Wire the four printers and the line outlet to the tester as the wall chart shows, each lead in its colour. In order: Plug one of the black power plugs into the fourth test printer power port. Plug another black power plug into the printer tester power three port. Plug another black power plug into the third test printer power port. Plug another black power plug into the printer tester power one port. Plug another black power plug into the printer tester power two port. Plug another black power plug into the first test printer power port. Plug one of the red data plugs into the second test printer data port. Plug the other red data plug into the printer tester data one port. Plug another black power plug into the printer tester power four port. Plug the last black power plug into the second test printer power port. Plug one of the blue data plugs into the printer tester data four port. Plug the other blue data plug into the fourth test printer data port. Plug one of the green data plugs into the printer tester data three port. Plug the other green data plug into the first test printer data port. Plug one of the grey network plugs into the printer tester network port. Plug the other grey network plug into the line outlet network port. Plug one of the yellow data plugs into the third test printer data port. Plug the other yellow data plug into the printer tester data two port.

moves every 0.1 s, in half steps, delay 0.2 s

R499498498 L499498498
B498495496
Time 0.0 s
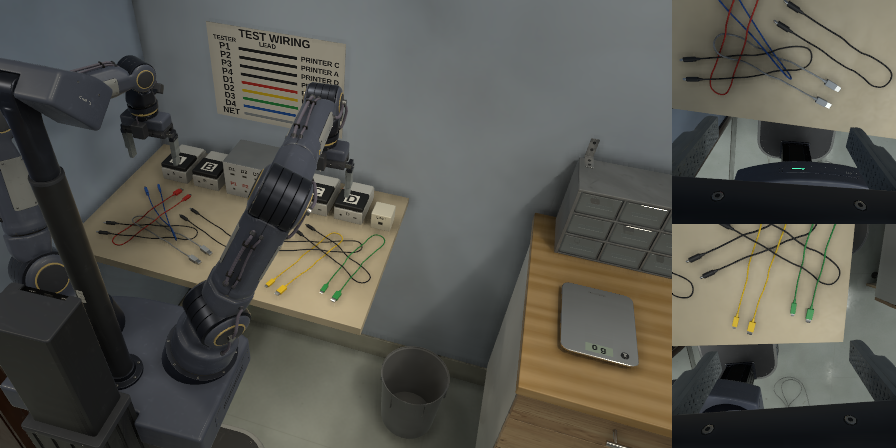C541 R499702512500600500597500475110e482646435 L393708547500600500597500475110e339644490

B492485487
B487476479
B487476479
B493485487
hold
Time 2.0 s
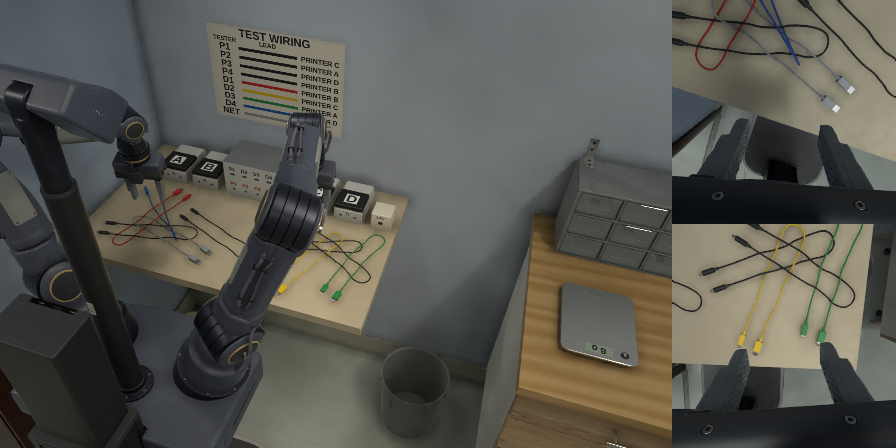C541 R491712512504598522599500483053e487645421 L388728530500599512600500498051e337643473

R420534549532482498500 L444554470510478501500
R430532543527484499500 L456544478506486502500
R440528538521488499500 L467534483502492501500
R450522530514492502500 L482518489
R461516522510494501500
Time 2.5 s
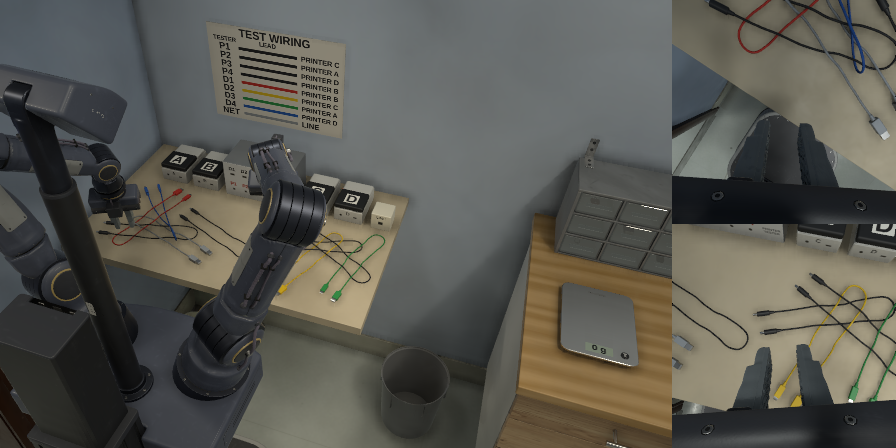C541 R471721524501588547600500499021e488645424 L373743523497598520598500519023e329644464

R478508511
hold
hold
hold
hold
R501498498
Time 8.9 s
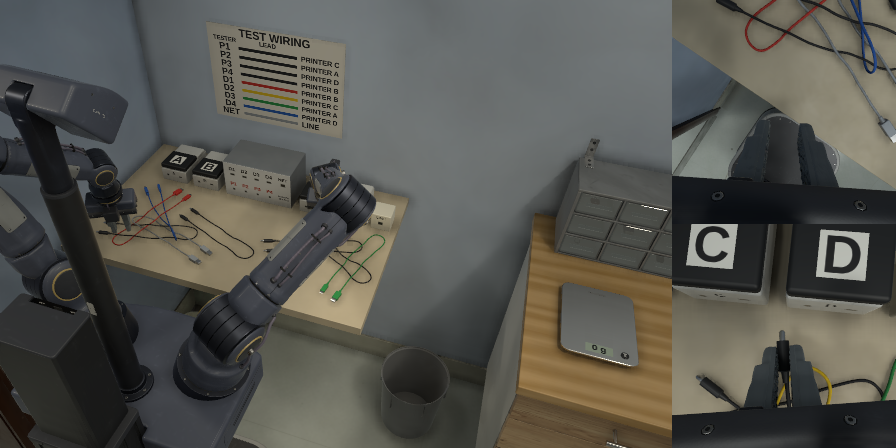C541 R505765561507591542598500481009e511675467 L371745522496598521598500520023e328645462

R506522510501504498500
R503510505
hold
hold
R499500498
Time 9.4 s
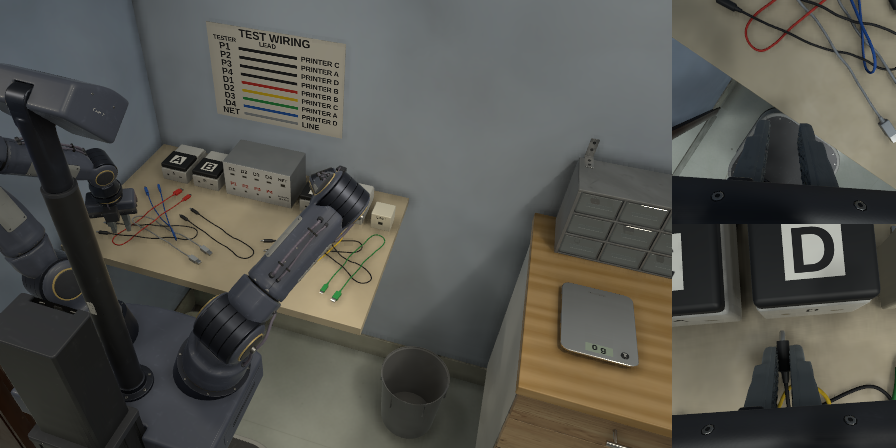C541 R509771563513591540595500469009e509678473 L371745522496598521598500520023e328645462

hold
R502500501502500501500
R507500506509500498500
R509500511514500495500
R507498512
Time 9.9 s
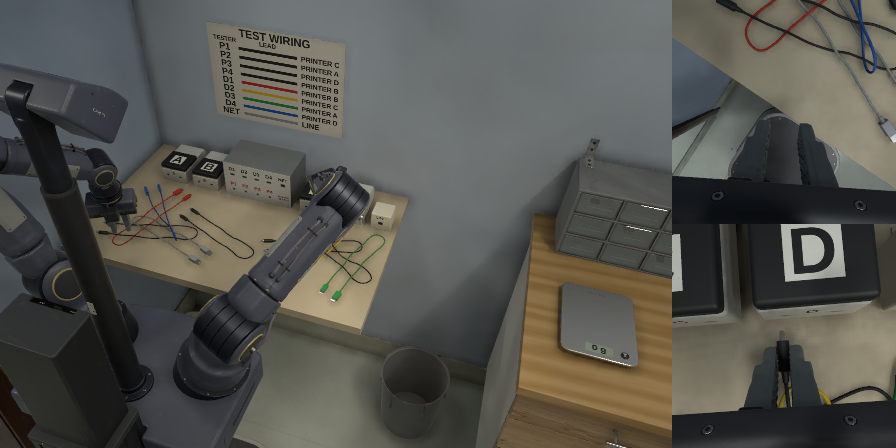C541 R509772564513590541595500469009e509678473 L371745522496598521598500520023e328645462

R507498512
R505498514
R505498514 L501500498
R504500516
R505500518
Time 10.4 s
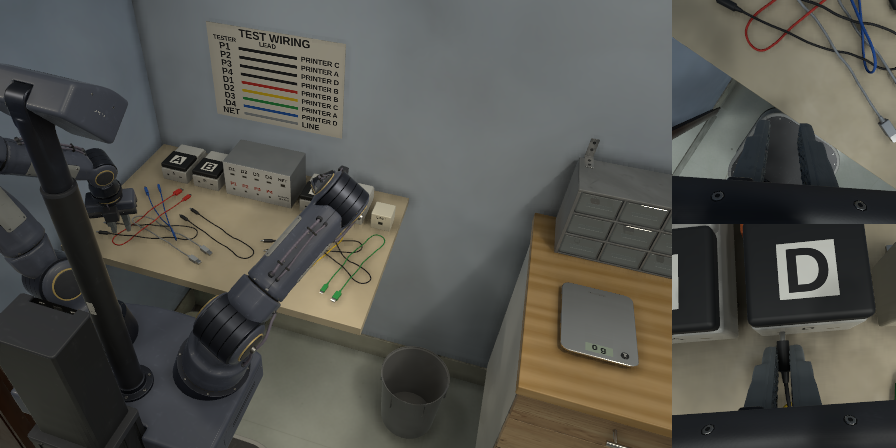C541 R511772567515588546595500469009e509678474 L371745522496598521598500520023e328644462

R505500518
hold
R501500504
R500500500
R499498498
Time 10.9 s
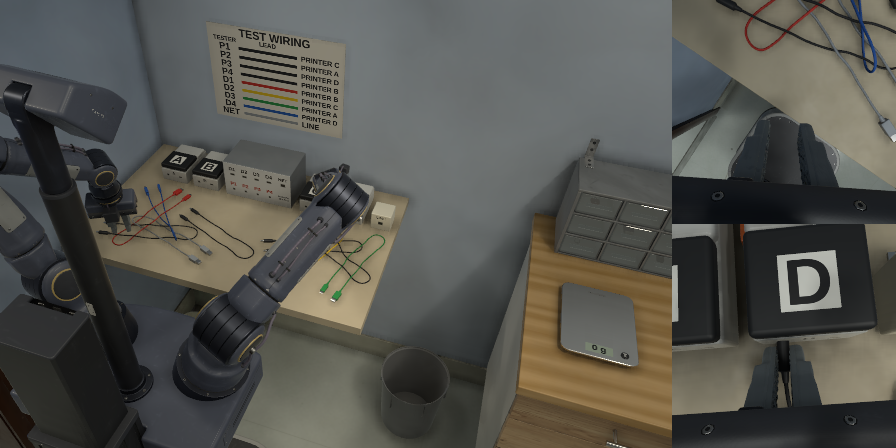C541 R512772569515588545595500469009e509680475 L371746522496598521598500520023e329644463

R499498496
hold
hold
hold
R497498497500500500512
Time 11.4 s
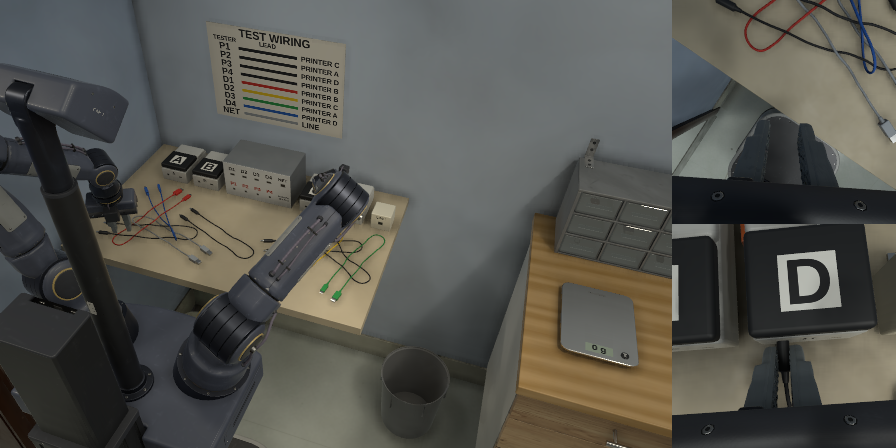C541 R512772569515587546595500469009e509679475 L371746522496598521598500520023e328644463

hold
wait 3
R501498498
R501498498
R498488491
R494472484
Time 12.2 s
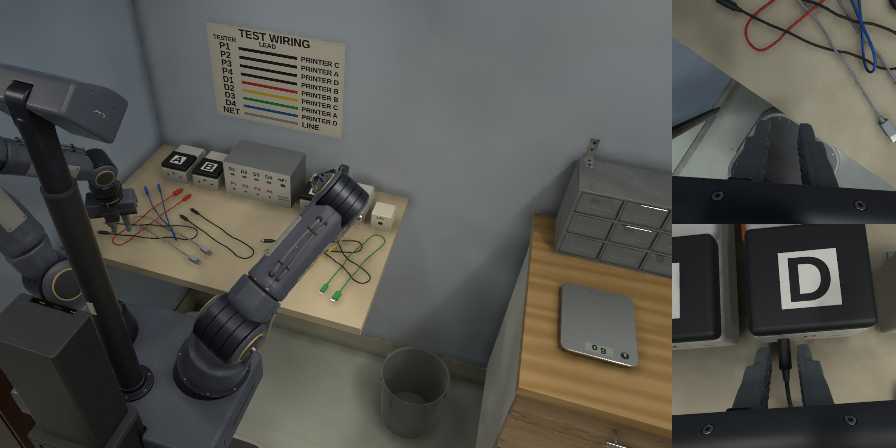C541 R511772568515587546595500469021e509679475 L371746522496598521598500520023e328644463

R487454478500490500500
R480444474500476500500
R464458474498458501500e531498455
R444478478496440501500e541520465
R436492483494432500500e541534480
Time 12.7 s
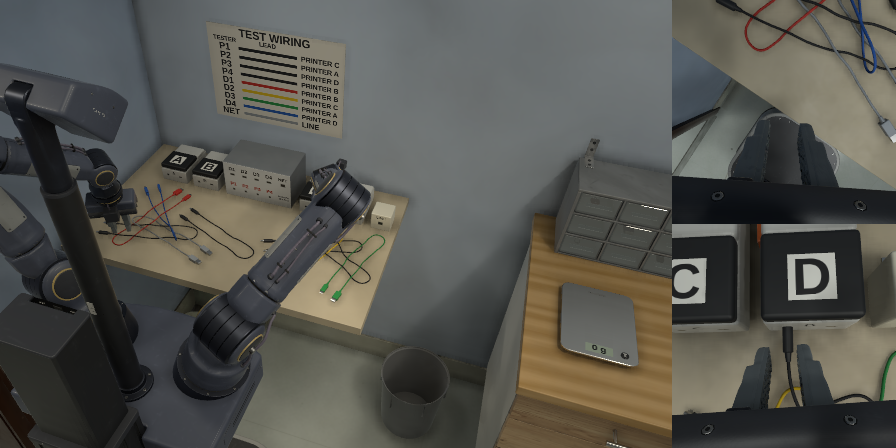C541 R509763564511587547597500477021e510674468 L371746522496598521598500520023e328644463

R436498483494430498500
R443502482496434499500
R446504483496440499500
R450510484496448499500
R456516486498458499500
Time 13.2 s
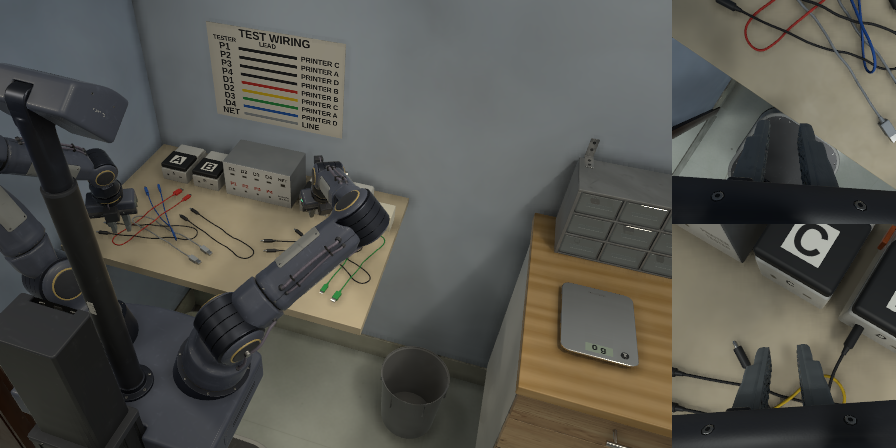C541 R493761559484590542593500536021e519681463 L371746522496598521598500520023e329644463

R466520487498470499500
R474520489500482500500
R485514494500492500500
R495504496
hold
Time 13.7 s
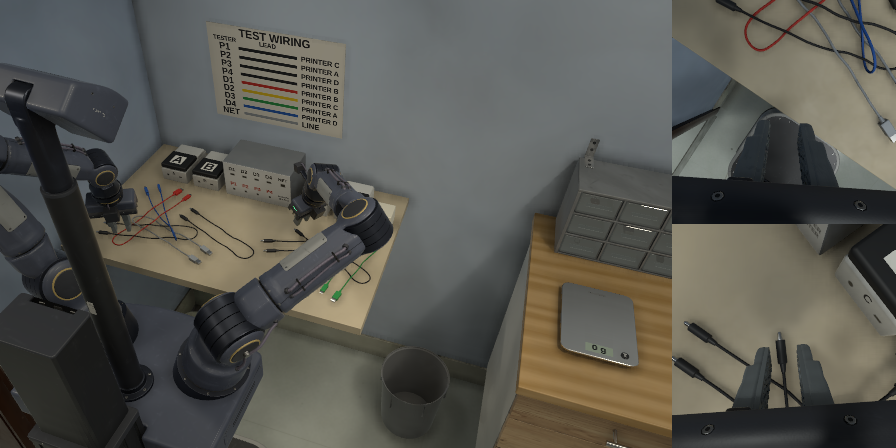C541 R483765556472590532575500566021e521688466 L371746522496598521598500520023e328644463

hold
R498516499500498500500
R498532499
R498538499e506526510
R499536498e506526508
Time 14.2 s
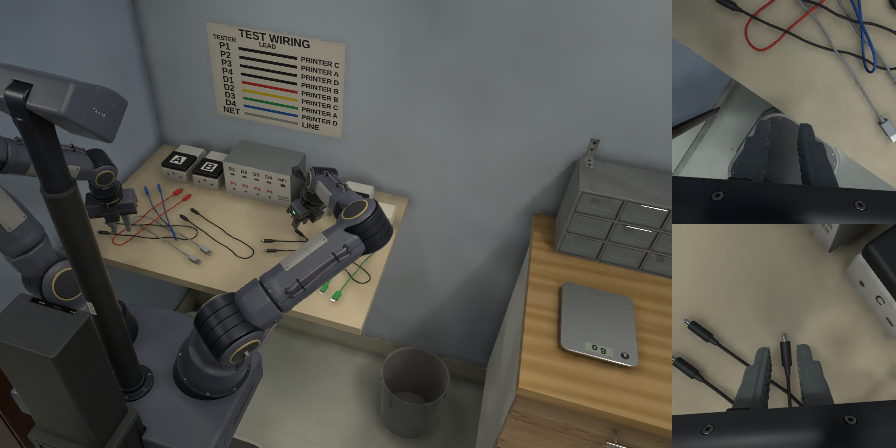C541 R482768556471591531574500567021e522689466 L371746522496598521598500520023e328644463

R501530498501498498500
R498520499
R498510499500500500500
hold
hold
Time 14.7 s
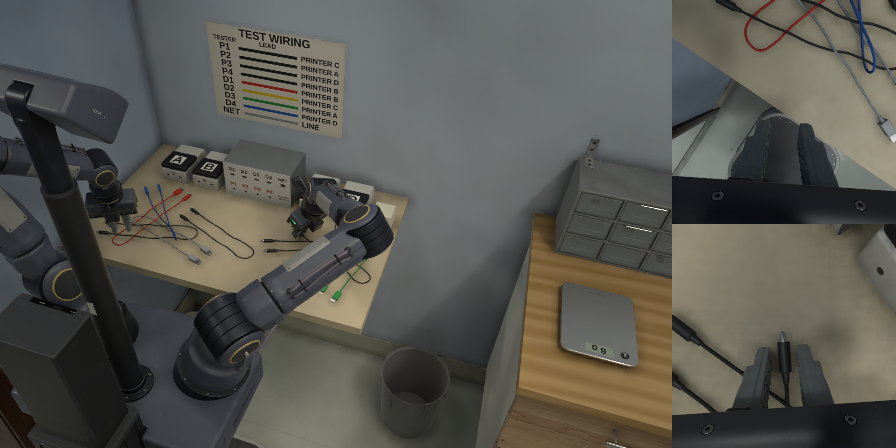C541 R482776556471591531573500568021e523694469 L371746522496598521598500520023e328645462

R499500498500500500478
hold
hold
hold
hold
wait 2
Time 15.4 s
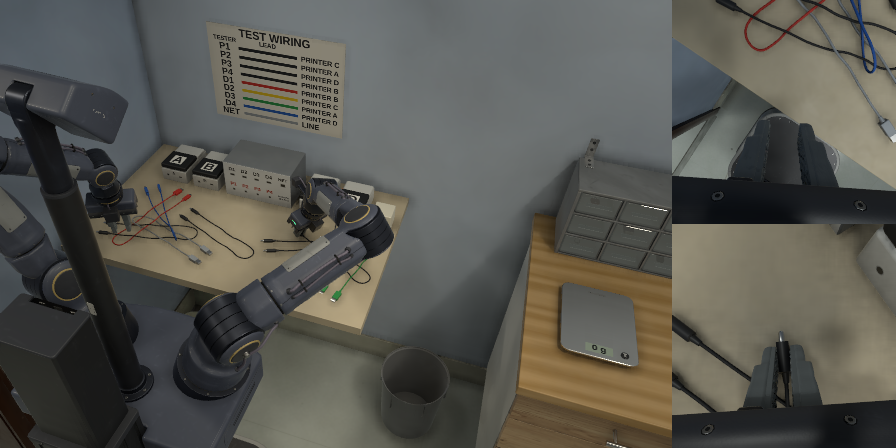C541 R482776556471591531573500568010e523695469 L371746522496598521598500520023e328645463

hold
R499484498
R496464499500502500500
R488440507500514500500
R475430516500528500500
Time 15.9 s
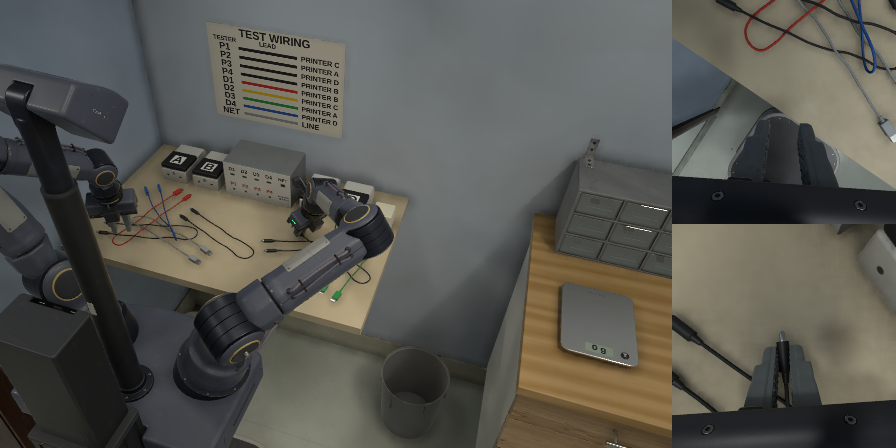C541 R482775556471591531573500568009e523694468 L371746522496598521598500520023e328645463

R452436532500544500500
R432454546500556500500e428442545
R419472555501564498500e409450560
R416486556501568498500
R414496555500568500500
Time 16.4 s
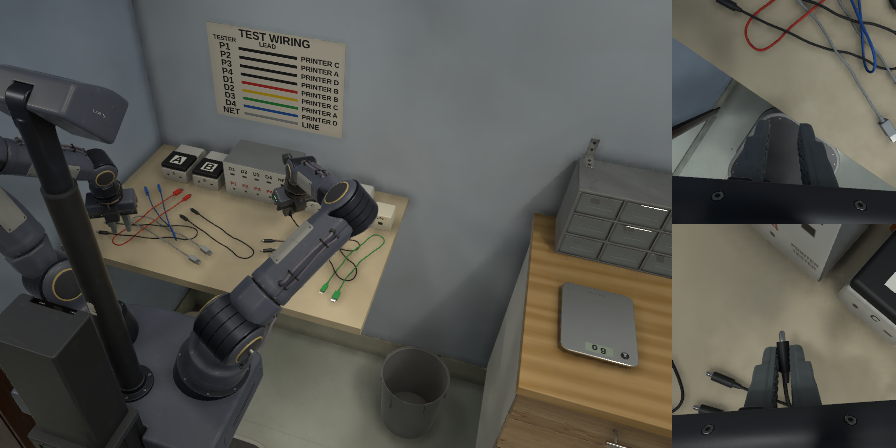C541 R472760563482591538591501542009e511680473 L371746522496598521598500520023e328645463

R415502554502566501500
R423514547502558501500
R439526539502544501500
R461538531500530500500
R485544525500516500500e472542536
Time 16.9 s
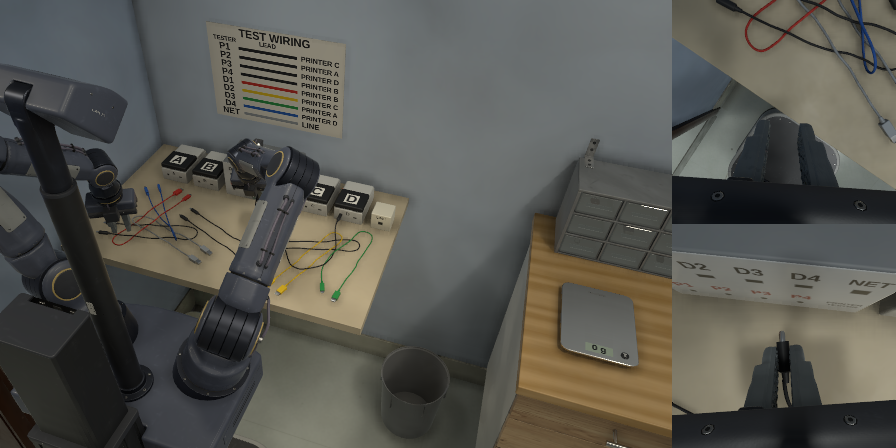C541 R450760578507591541599500483009e481675491 L371746522496598521598500520023e328645463

R500536516
R503524511
R501510504
hold
hold
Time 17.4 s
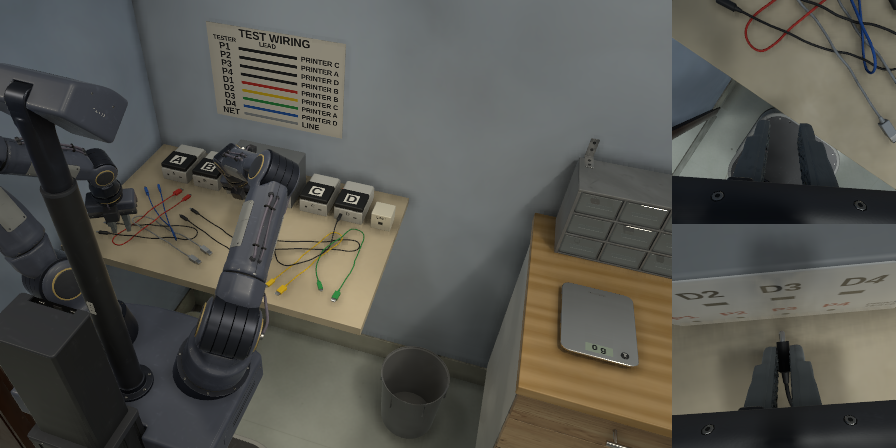C541 R445770584513591540595500469009e473683499 L371746522496598521598500520023e328644463

hold
R509500505
R513500512
R511500511
R508498510
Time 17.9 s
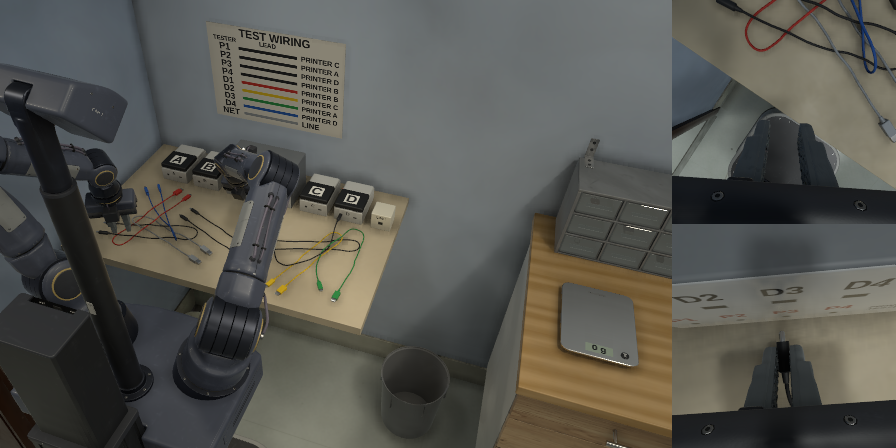C541 R446771585513591540595500469009e473684500 L371746522496598521598500520023e328645463

R505496512
R506498514
R506500516
R507500519504500499500
R507500519
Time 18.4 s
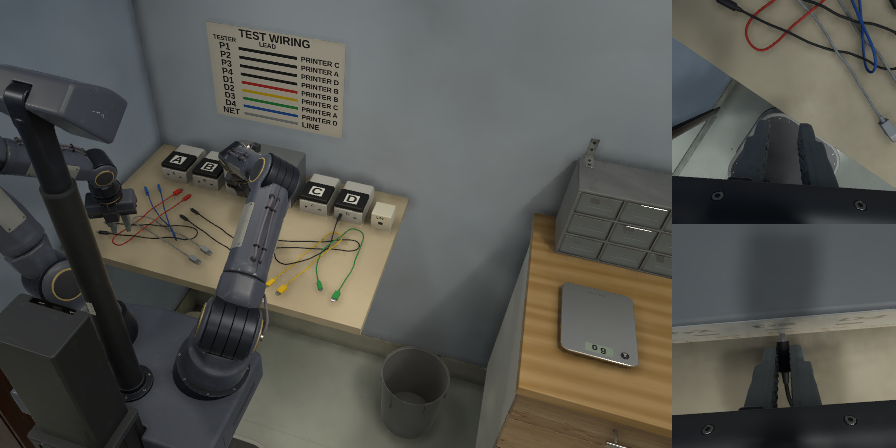C541 R448771588513591539595500469009e473687501 L371746522496598521598500520023e328644463

hold
R504498507
R501498502
R501498498
R501498496502500501500
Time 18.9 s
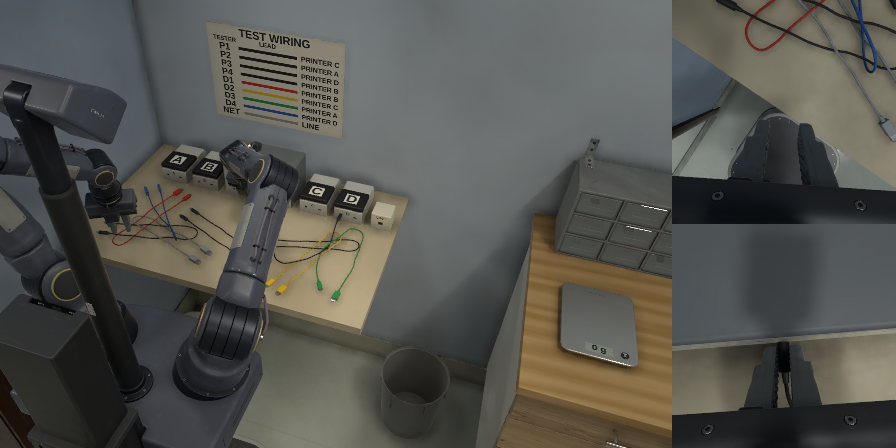C541 R448771590513591539595500469009e472688502 L371746522496598521598500520023e329644463

hold
hold
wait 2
R501498496
hold
hold
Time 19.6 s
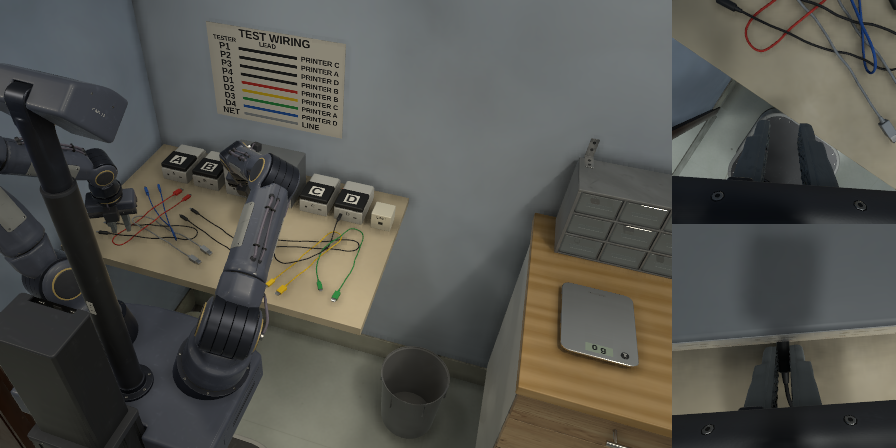C541 R448771590513590541595500469009e473687501 L371746522496598521598500520023e328645463

R502498494500500500512
hold
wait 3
R501498498
R499490496
R497476487
